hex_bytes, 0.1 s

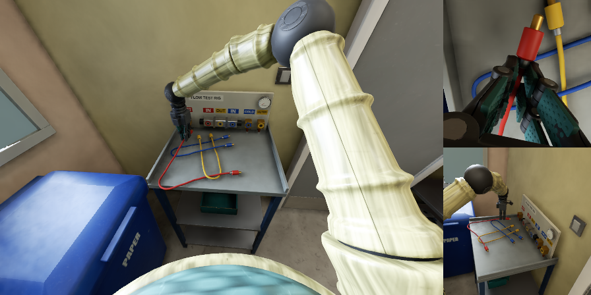R -190 459 636, 3 100 4, 94 -1 -34, 10. Base. Head -4 40. Camera 533, 0 65 76, 100 0 0

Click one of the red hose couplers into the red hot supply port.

8BA7A081F81280A726FFF800800800800800
